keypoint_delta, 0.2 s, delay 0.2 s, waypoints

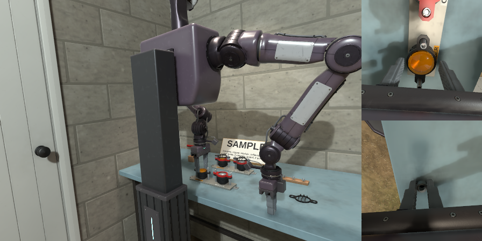R 300 423 708, 0 100 0, 66 0 75, 17. L 84 372 1046, 0 100 0, -66 0 -75, 61. Base. Camera 439, -1 11 99, 100 7 0

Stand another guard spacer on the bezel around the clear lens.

R501501499502499504496499498 L500500501491499486512499511 B500500500
